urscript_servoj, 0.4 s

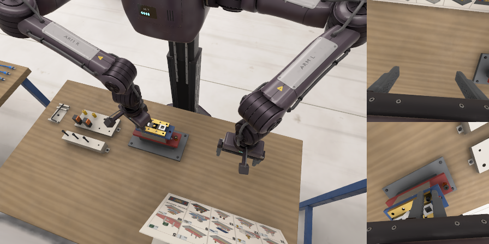R joints 97 11 -114 101 -67 2 21, 404 -5 149, 0 -1 -100, -38 -93 1, 15. L joints 112 69 -128 108 -70 2 -53, 423 361 172, 0 0 -100, 1 -100 0, 110. Torso joints 869. Base. Camera 709 287 857, -46 -18 -87, -31 95 -3
servoj([1.6854, 0.1980, -1.9843, 1.7643, -1.1727, 0.0339, 0.3690]) # right
rq_move(221) # right
servoj([1.9475, 1.2055, -2.2427, 1.8834, -1.2267, 0.0274, -0.9265]) # left
rq_move(0) # left
set_torso([0.869])
set_base([0.000, 0.000, 0.0000])

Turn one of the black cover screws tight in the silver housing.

servoj([1.7600, 0.1531, -2.0751, 1.7665, -1.0728, 0.0949, -0.2735]) # right
rq_move(255) # right
servoj([1.9437, 1.2033, -2.2438, 1.8821, -1.2225, 0.0259, -0.9257]) # left
set_torso([0.871])
